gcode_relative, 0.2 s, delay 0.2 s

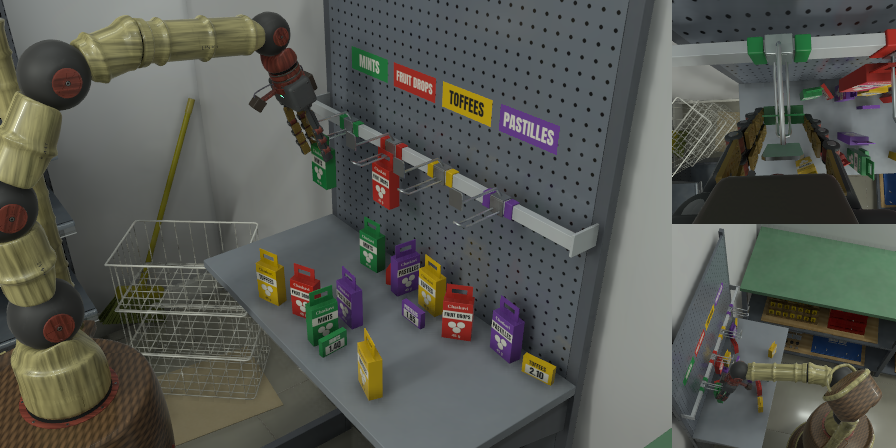R 498 412 292, 27 19 -94, 57 -82 0, 57. Base. Camera 604 -994 924, -4 86 -51, 100 3 -4

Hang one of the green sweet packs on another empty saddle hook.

G91 G1 X16.0 Y11.3 Z0.8 A0.0 B0.0 C0.0 S55.0
